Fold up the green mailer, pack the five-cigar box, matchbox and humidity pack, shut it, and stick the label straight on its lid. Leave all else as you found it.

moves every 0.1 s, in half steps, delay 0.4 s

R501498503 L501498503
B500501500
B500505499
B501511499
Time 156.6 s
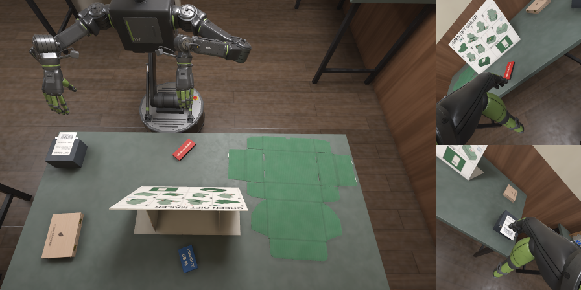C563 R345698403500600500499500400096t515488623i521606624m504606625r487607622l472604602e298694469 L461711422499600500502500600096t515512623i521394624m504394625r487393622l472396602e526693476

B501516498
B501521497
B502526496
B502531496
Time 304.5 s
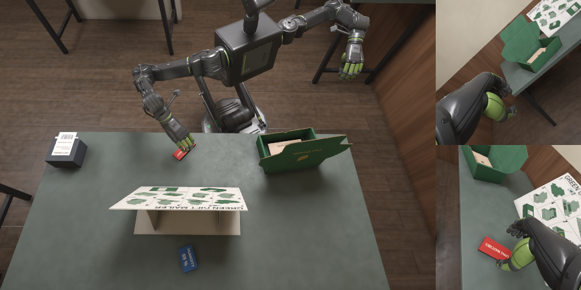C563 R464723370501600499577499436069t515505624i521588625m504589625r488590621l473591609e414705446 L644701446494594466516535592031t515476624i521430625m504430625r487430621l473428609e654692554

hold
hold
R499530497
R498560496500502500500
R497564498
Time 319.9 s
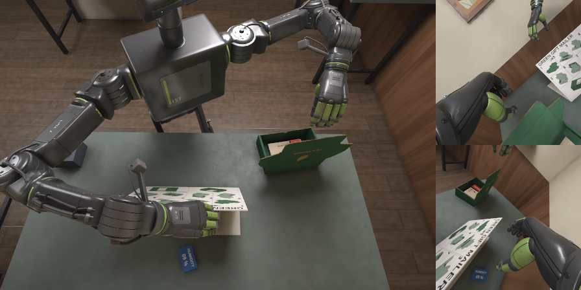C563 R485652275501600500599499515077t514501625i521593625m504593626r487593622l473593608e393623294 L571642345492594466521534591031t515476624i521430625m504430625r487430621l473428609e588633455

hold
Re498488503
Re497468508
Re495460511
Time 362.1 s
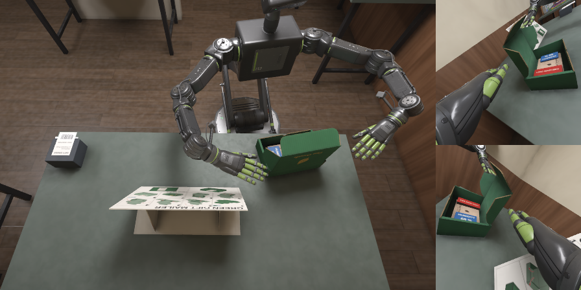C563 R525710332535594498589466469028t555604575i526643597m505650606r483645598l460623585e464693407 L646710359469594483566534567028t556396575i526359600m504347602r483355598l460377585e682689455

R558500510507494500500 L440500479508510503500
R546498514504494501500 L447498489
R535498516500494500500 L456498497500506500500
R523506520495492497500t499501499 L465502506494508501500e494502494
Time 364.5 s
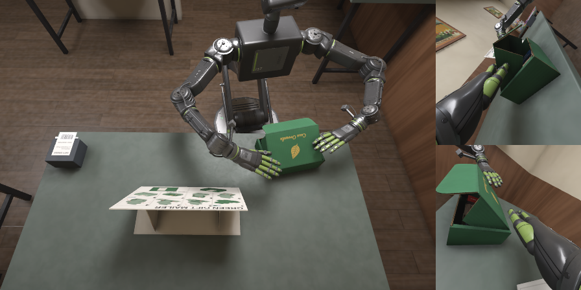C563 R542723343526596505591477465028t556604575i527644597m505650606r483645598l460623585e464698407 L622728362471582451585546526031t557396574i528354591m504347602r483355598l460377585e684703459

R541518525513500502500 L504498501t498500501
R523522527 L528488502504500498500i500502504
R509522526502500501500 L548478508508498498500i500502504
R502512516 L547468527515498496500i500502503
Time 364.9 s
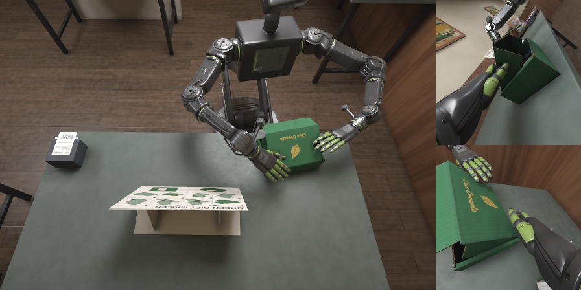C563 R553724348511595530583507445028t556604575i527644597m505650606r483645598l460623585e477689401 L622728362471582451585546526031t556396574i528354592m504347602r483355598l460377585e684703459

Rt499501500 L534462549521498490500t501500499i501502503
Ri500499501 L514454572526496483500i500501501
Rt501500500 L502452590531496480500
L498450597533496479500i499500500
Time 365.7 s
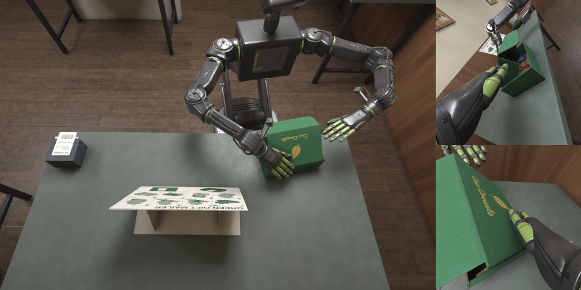C563 R560729354511593535582512445027t555605574i526644596m505650606r483645598l460623585e478692400 L632718378481594470588529537029t555396574i527357597m504347602r483355598l460377585e689694468

Rt501499501i500500499 L434472555516498491500e490476479
Rt501499501i499500500 L413478540508500496500e483474464
L398486526504500498500e478470454
L392492514
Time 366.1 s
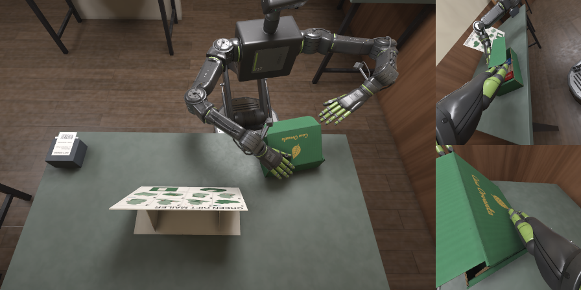C563 R560729354510593535583512445028t556604574i527644597m505650606r483645598l460623585e478692400 L630708399496600492589507544029t555396574i527357597m504347602r483355598l460377585e689685473

Rt498499501 L390496503
L389500493
L389504486e440470424
R499500502500500500500t502498501 L391506480e432470426
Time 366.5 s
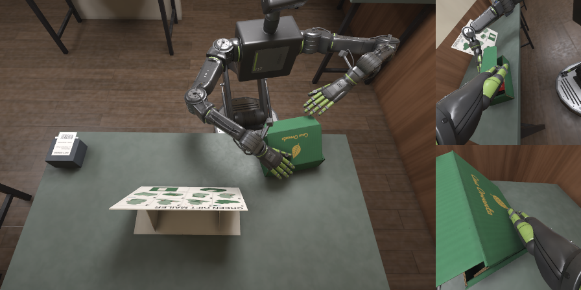C563 R560729354510593535583512445028t557604574i527644597m505650606r483645598l460623585e479692400 L612704408501600500589500545029t555396574i527357597m504347602r483355598l460377585e686679466

Rt497501502 L401508479e434476434
L441504487
hold
Rt498500501
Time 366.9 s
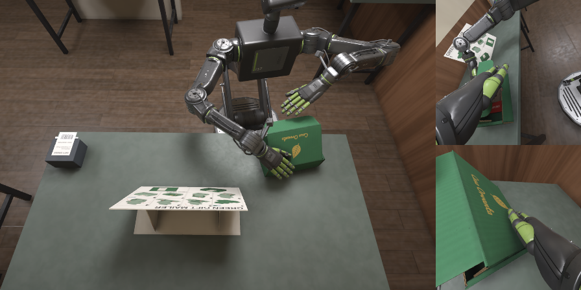C563 R560729354510593535583512445029t556603574i526644597m505650606r483645598l460623585e479692400 L588704406501600500589499545029t555396574i527357597m504347602r483355598l460377585e675673449

L503498502
L499502497
L494514484
Rt499500501 L492530476500498500500
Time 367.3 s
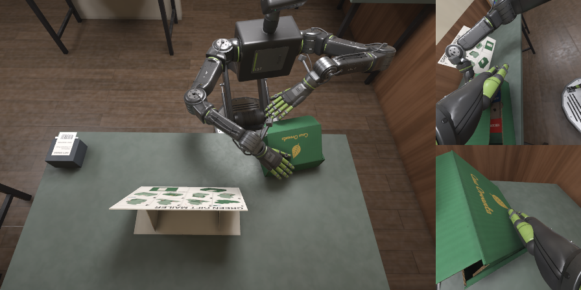C563 R559729353511593535583511445028t555604574i526644597m505651606r483645598l460623585e479692400 L574706403501600500589499545029t555396574i527357597m504347602r483355598l460377585e666669440

L495540475
L501542477r499499499
Rt500500501 L505538474
R498500503497500501500 L506534473r499500500l499501501
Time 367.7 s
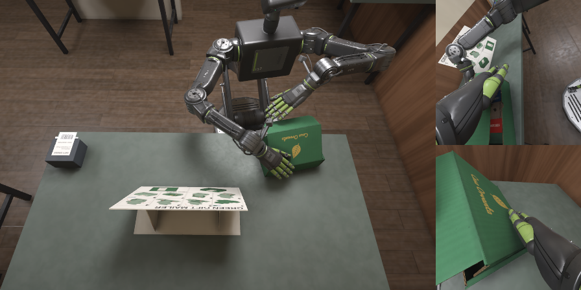C563 R560729354511593535583511445028t555604574i526644597m505651606r483645598l460623585e478692400 L574708401500600500589500546029t555396574i527357597m504347602r483355598l460377585e665671438

R497504505491498499500t501499501 L504528483r500500499
R497508505483498496500t500499501i501499501 L501522496r500500499
R496510507481498497500t503498501i501499501 L501518503r500501500l496501502
R496512507481498497500t502499501 L501518506l496501502
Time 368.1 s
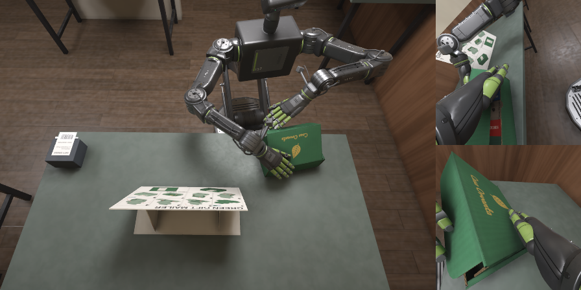C563 R560729354511593535583511445028t554604575i526644597m505651606r483645598l460623585e478692400 L574716395500600500589500546029t555396574i527357597m504347602r482354597l462377584e665676436

R497514505478498497500i501499500 L499518504r500500501l495501501e500500500
R498516503478498497500t504497502 L499516504l495503502
R499516502479498498500t503497503i501499501 L501516506l494503502
R499516502479498498500t505496503i501499501 L501516506l494500499
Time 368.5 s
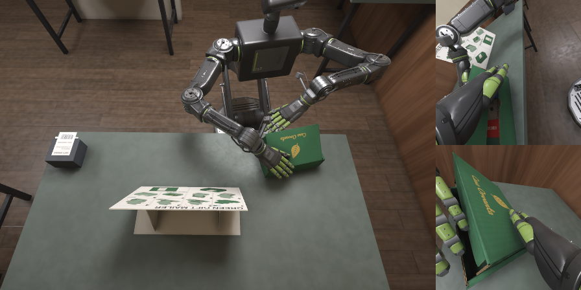C563 R559730354513596526583504444027t553605574i526644596m505651606r483645598l460623585e474693402 L574721394500600499589501545029t555396574i527357597m504347602r482355596l463377585e665678436

R501516503479498498500e481504511 L501516506
R499518502479498498500t504496504i501499502e479506513 L500512507
R499518502479498498500t503497504i501498502e483510511 L499508512
R499520502479498498500i500499501e483510511 L499502519
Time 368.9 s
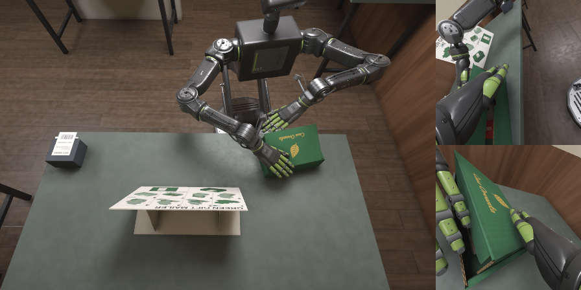C563 R559732353516598511583493445027t553605573i527644596m505651606r483645598l460623585e469695404 L574725395500600499589500545029t555396574i527357597m504347602r482355597l462378586e665679436

R499524502477498499500t504496505i499500500 L503488528l496499498
R498524499477498499500t505495504 L512472537
R498522496477500499500t505495505 L538464537l498499498
R499518494477500499500t505496504i500499501 L564466533l502500500
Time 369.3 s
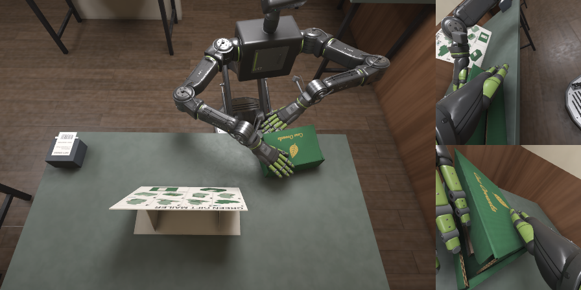C563 R560734351520598496582481447027t554605573i528643597m505651606r483645598l460623585e465696406 L574729397501600500589500545029t555396574i527357597m504347602r482355597l460378586e665680436

R501518496476500501500 L586466526l504500501e562500573
R501518496476498501500t504496503i500499501 L597468517499498502500e563506583
R501518496477498499500t506496502 L601474507e556518581
R499520494479500498500t505495503 L603478494499498504500e545524576
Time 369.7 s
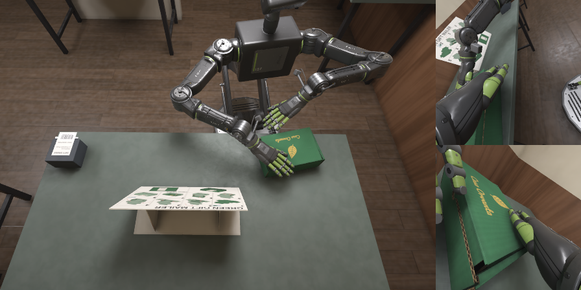C563 R560737350524595480581469451028t555604574i527644596m505651606r483645598l460623585e462699409 L577725404500600500589500546029t555396574i527357597m504347602r482355597l456377584e670678441

R499518497487500501500t506495504 L603484482498496506500e538522573
R497512501497500505500t505495504 L603488472497494508500
R492494502507500507500t506495505 L603492465497494508500
R483474503515500510500 L604492463494494508500
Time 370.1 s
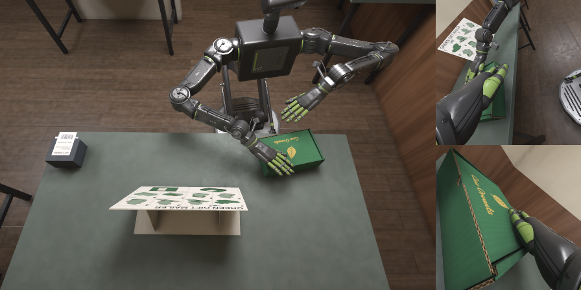C563 R560738348527589464580458457028t555604574i526644596m505651606r483645598l460623585e460702411 L597718408499600499588501547029t555396574i527357597m504347602r482355597l460377585e683680458

R470460509516500508500t505496503 L601492464494494508500
R458452515514500504500t501500500 L590492469496494507500
R440456522513500502500t497503497 L553494482
R423462525512500501500t496504497
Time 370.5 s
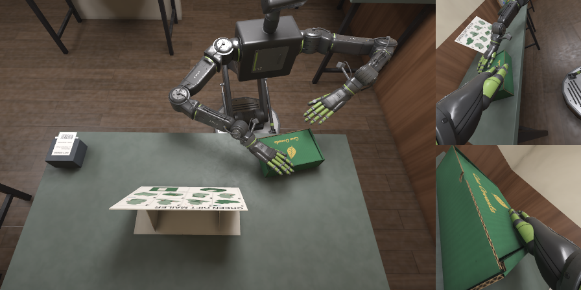C563 R560738348528588462580457458029t555603575i527643597m505651606r483645598l460623585e459703411 L620716402493600496586508550029t555396574i527357597m504347602r482355597l460377585e689686472

R412466528510500499500t496503498 L497498501
R406466529510500499500
R406466529510500499500e451486559 Le500502500
R408466530510500499500
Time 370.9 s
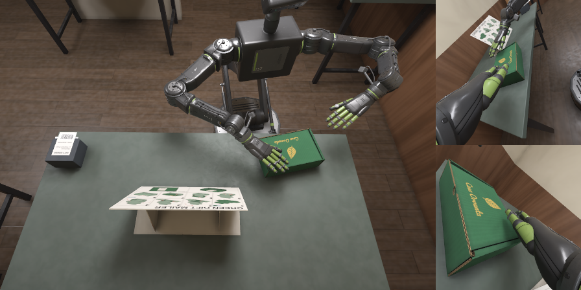C563 R551730350524593473581465453031t559601577i527643597m505651606r483645598l460623585e454696414 L639714396488599493584514553029t555396574i527357597m504347602r482355597l460377585e691689478

R408466530510500499500
R417472527509500501500
R451482515506500502500
hold
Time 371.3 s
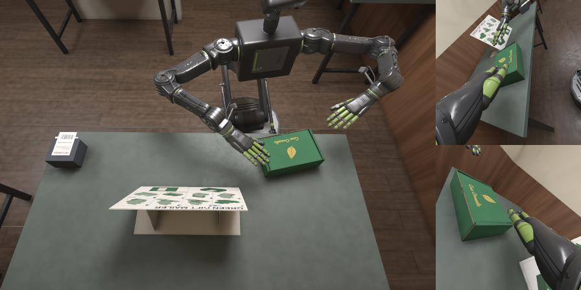C563 R531723356524595479581469451028t556604575i527643597m505651605r483645598l460623585e442693427 L638714396488599493584514553029t555396574i527357597m504347602r482355597l460377585e691689477

R500498500
hold
hold
hold
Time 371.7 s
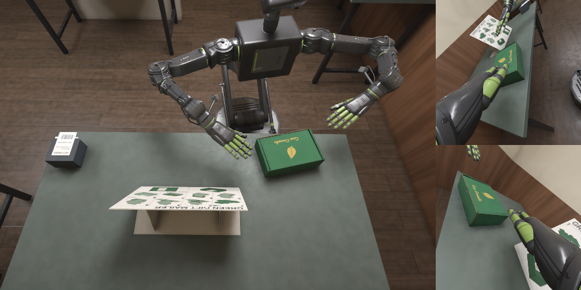C563 R514717361524596485581472449028t556604575i527643597m505651605r483645598l460623585e436692437 L638714396489599493584514553029t555396574i527357597m504347602r482355597l460377585e691689477

L499496504
hold
hold
L501498503
hold
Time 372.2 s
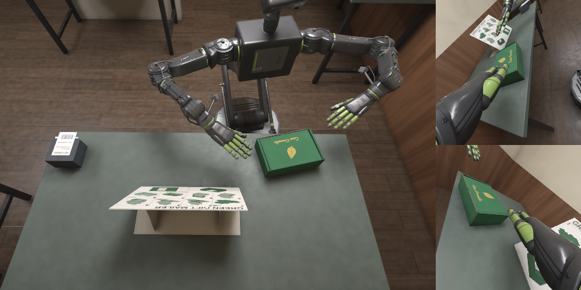C563 R514717361523596485581472449028t556604575i527643597m505651605r483645598l460623585e436692437 L638714396489599493584514553029t555396574i527357597m504347602r482355597l460377585e691689477

hold
Rt503498501i499499502m500501498
Rt518481511i496491510m499480514r500492508l500498502
Rt521453530i492477520m499430518r501456523l501483513
Rt500425543i491470521m501401486r505411506l510440516
Rt457411539i493472516m502421456r507409462l518421485
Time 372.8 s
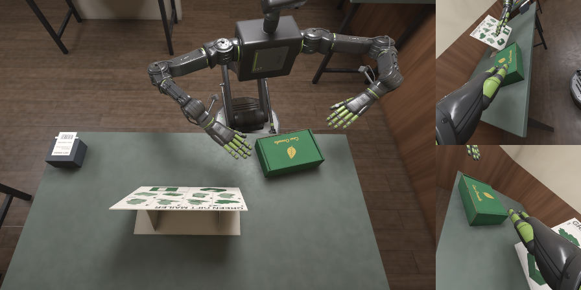C563 R514717361523596485581472449028t556604575i527643597m505651606r483645598l460623585e436692437 L638714396489599493584514553029t555396574i527357597m504347602r482355597l460377585e691689478

Rt441429521m503465456r506445450l514441462
Rt459459504l511479463
Rt483481497m500498493l504498483
Rt492493498m500500495r500500494l502499494
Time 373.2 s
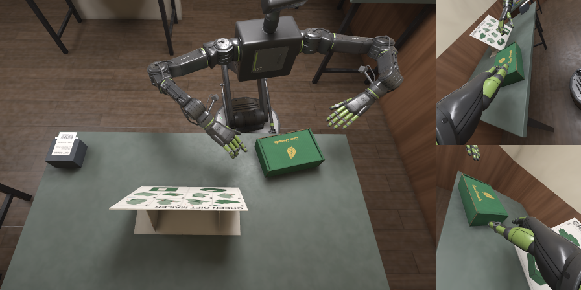C563 R514717361523596485581472449028t571545612i518617619m504561611r486572616l466581604e436692437 L638714396489599493584514553029t555396574i527357597m504347602r482355597l460377585e691689478

hold
hold
R495500497494510494500t499502501i500497501 L523480549492472509500
R491500492486522488500t499505501i499495502 L545464595482444517500
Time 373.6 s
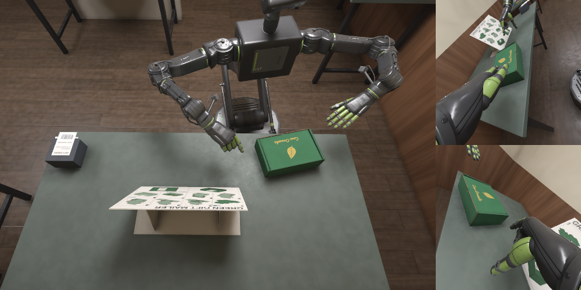C563 R514717361523596485581472449070t521489624i515606624m506543577r490540570l478539562e436692437 L638714396489599493584514553029t555396574i527357597m504347602r482355597l460377585e691689478

R488496497484526487500 L554454620478436519500
R488496497484524487500t500506501i500495501e492500519 L548458612481442518500e474536680
R488500489484524487500t500503501i500495501r500500499l500500499 L528476562489464512500
R487500487483526486500t500507502i501492502m500500497r500500497l500500498 L508494517
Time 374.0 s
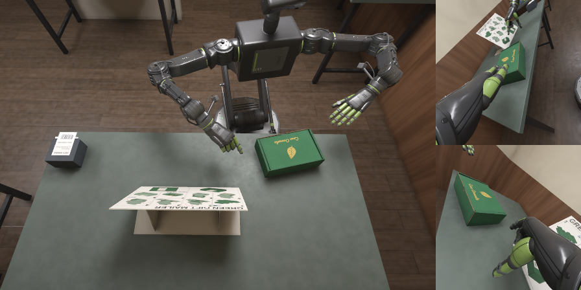C563 R514718359525595481577469445070t516489623i515604624m506544574r490540566l479539560e435693438 L642712402486598487575519564029t555396574i527357597m504347602r482355597l460377585e692690484

R487502484484526487500t500502500i500497500m501500500r499500500l500501500 L501500496502498501500
R490502486484526487500t500505499i500498499m500500501r500500501l500500501
R491500489483524489500t500499499
R489498491483522489500t500501499i500498499
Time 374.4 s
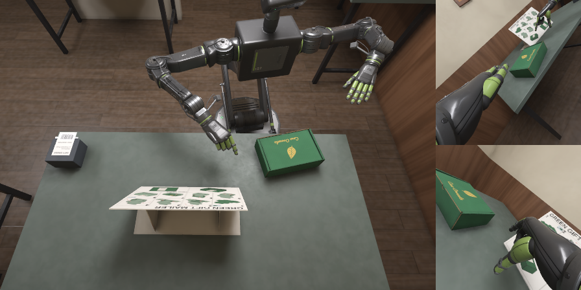C563 R511717358529589465562454437061t515495625i515597626m506544574r490540566l479539559e432693445 L649705421483594469546535581029t555396574i527357597m504347602r482355597l460377585e689696520

R493498493489514491500t500501500i500498500
Rt500507501i500493501m500500498r500501498l500501498
R499498497500502500500t500501500i500498500m500500499r499500500l501500500
Rt500504500i500495500m500500499r500500499l500500499
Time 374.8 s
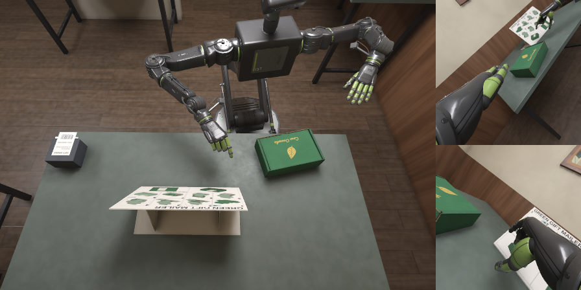C563 R509717355530581449546441433055t515499625i515594625m506544575r490540566l479539560e430694450 L649705420483594470546535582029t555396574i527357597m504347602r482355597l460377585e689696521

Rt500498500i500502500m500500501r500500501l500500501
Rt500499500i500504500
hold
R501502498 L501500498
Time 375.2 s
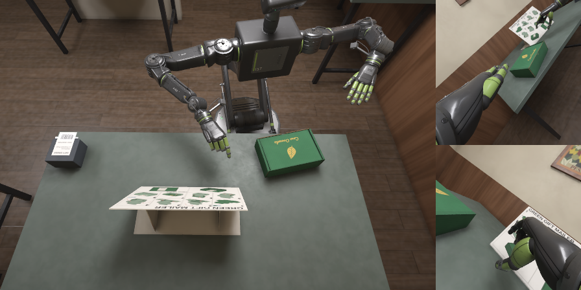C563 R509716354530578446541438433048t515503625i515589626m506544573r490540565l479539559e430695451 L649705420483594470546535582029t555396574i527357597m504347602r482355597l460377585e689696521

R499502497 L502500497
R499502497
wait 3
B500499500
B498494499
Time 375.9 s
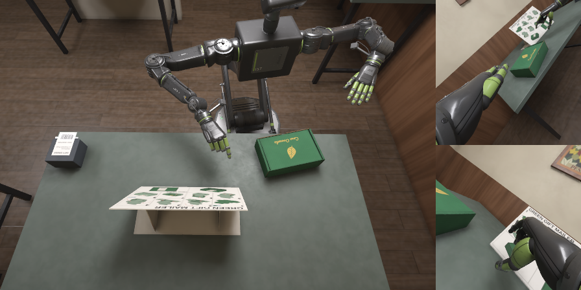C563 R509717354530578446541438433051t515502625i515592626m506544574r490540566l478539560e430695451 L650705420483594470546535582029t555396574i527357597m504347602r482355597l460377585e689696520

B495487498
B493480496
B491473495
B488467494
B485461493
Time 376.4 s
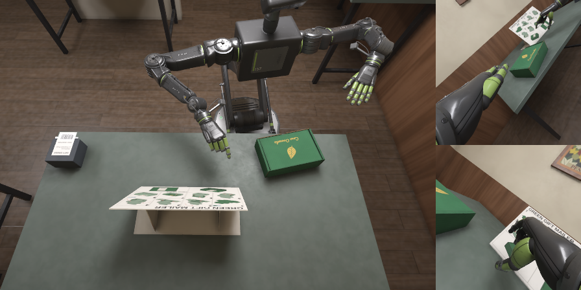C563 R507717354529579446541438433051t515502625i515592626m506544574r490540566l478539560e429695451 L649705420482594470546535582029t555396574i527357597m504347602r482355597l460377585e688696520

B483456492
B482450491
B481446490
B479442489
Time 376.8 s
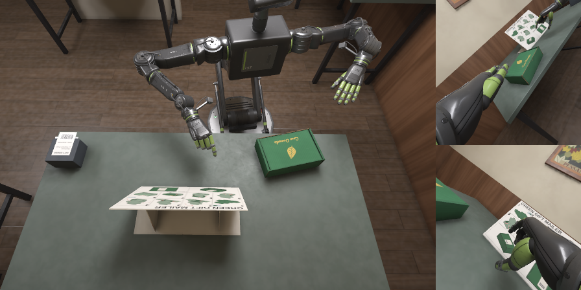C563 R492717357529579445540438432051t515502625i515592626m506544574r490540566l478539560e417695455 L634705421482594470548535581029t555396574i527357597m504347602r482355597l460377585e677696520

B477439489
B477436489
B476435488
B475434487
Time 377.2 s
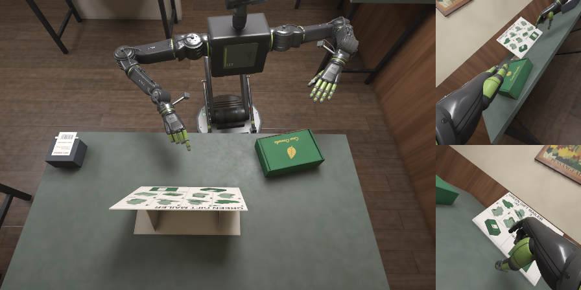C563 R464717363527579444538438431051t515502625i515592626m506544574r490540566l478539560e394695463 L608705423481594471550535579029t555396574i527357597m504347602r482355597l460377585e655696521

B475433487
B476433488
B476434488
B476436488
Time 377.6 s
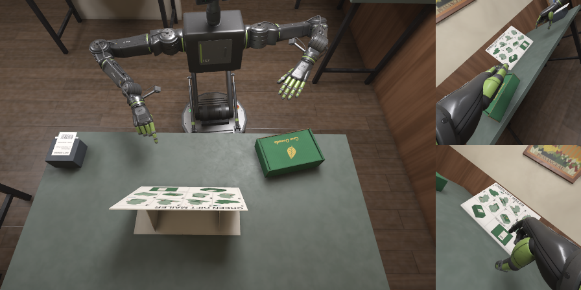C563 R430717372525579443535438430051t515502625i515592626m506544574r490540566l478539560e363695473 L576705426480594472553535578029t555396574i527357597m504347602r482355597l460377585e627696523

B477439489
B479442490
B481446490
B482450491
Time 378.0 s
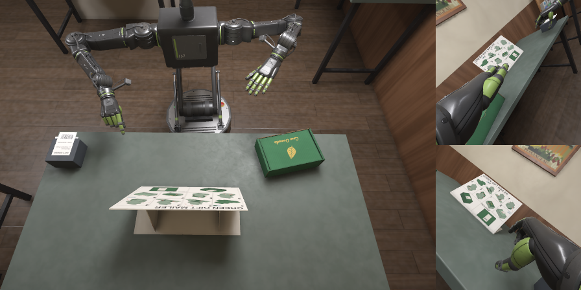C563 R394717383523578443533438429051t515502625i515592626m506544574r490540566l478539560e332695486 L542705431479594472556534576029t555396574i527357597m504347602r482355597l460377585e597696526

B483455492
B486461493
B488467493
B490474495
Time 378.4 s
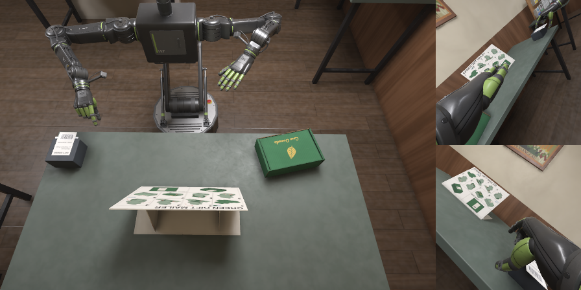C563 R365717393521578442530438428051t515502625i515592626m506544574r490540566l478539560e305695499 L514705437479594473558534574029t555396574i527357597m504347602r482355597l460377585e571696529

B493480496
B496487498
B498494499
hold
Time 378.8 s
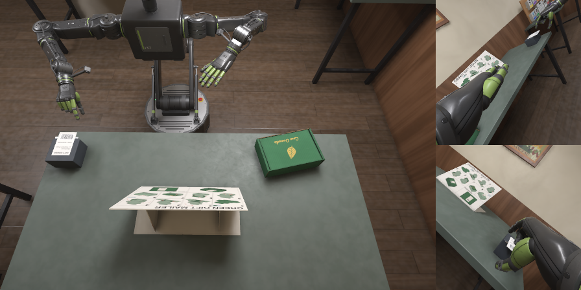C563 R344717400520578441529438427051t515502625i515592626m506544574r490540566l478539560e284695509 L494705441478594473560534572029t555396574i527357597m504347602r482355597l460377585e551696533

hold
hold
hold
R493500496493510496500i500499500
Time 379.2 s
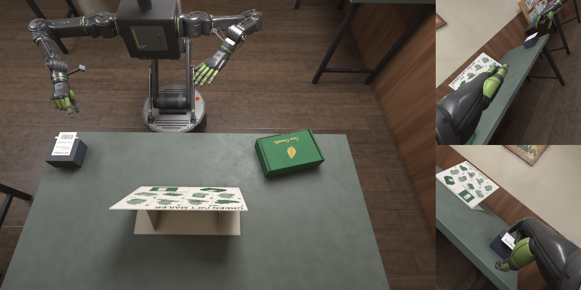C563 R340717402520578441528438427051t515502625i515592626m506544574r490540566l478539560e280695511 L490705442478594473560534572029t555396574i527357597m504347602r482355597l460377585e547696533

R490500493486522493500t500502500i500496500
R490498493482524491500
R489496491481524489500t500507500i500496500
R489498491481526489500t500507500i500496500
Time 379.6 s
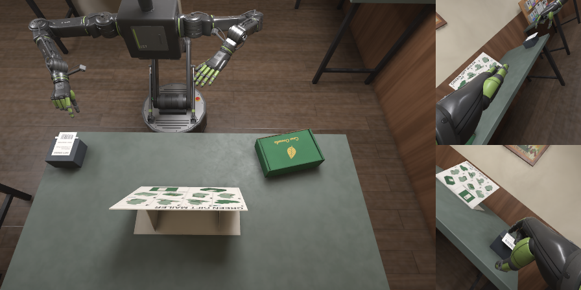C563 R340717401519578441527438427051t515502625i515592626m506544574r490540566l478539560e280695511 L491705442478594473560535572029t555396574i527357597m504347602r482355597l460377585e547696533

R491498492481526489500t500507500i500496500
R491498492481524489500t500501500i500496500
R491498492482524491500t500506500i500496500
R491500492482524491500t500501500i500496500
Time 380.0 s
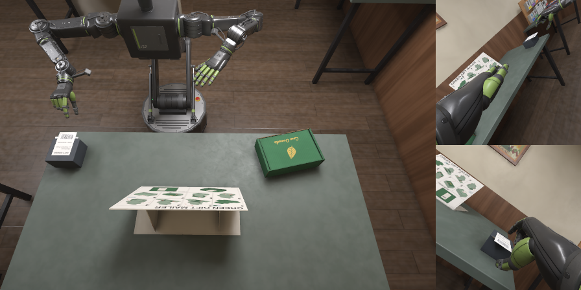C563 R338717399513568428510427432044t515506625i515587626m506544574r490540566l478539560e280696511 L491705442478594473560535572029t555396574i527357597m504347602r482355597l460377585e547696533

R491500492484522492500t500501499i500495500e509528472
R494500494489514495500t500502499e505520482
hold
Rt500501500i500497500
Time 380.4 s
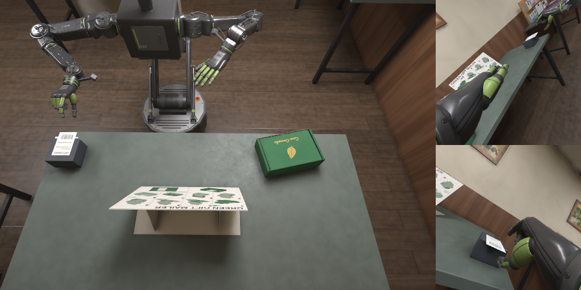C563 R335716398504557418491418443036t515512625i515582626m506544574r490540566l478539560e281698506 L491705442478594473560535572029t555396574i527357597m504347602r482355597l460377585e547696533

Rt500506500i500493499m500500498r500500499l501500499
R499502497t500502500i500498500m500499500r499500500l501500500
R499512487t500504500i500499500m500500501r500500501
R498522474t500503500i500496500m500500501r500500499
